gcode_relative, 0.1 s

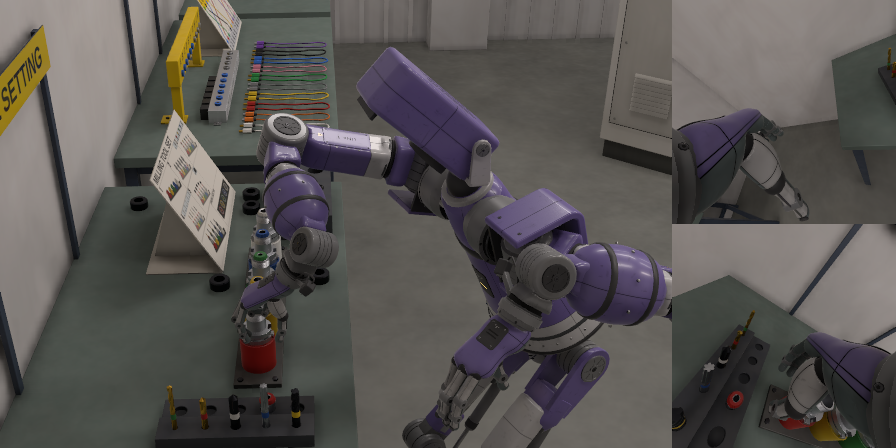R 506 -48 165, 0 1 -100, 86 -50 -1, 46, tips 15 16 124, 24 77 125, 6 78 125, -10 40 66. L 335 429 322, 0 0 -100, -99 -17 0, 96, tips 15 12 123, 21 -106 124, 4 -106 125, -13 -107 122. Base. Camera 923 1281 1217, -34 -79 -50, -91 40 -1

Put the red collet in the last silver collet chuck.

T1 G91 G1 X2.5 Y8.8 Z-16.7 A0.1 B0.2 C2.1 S46.3
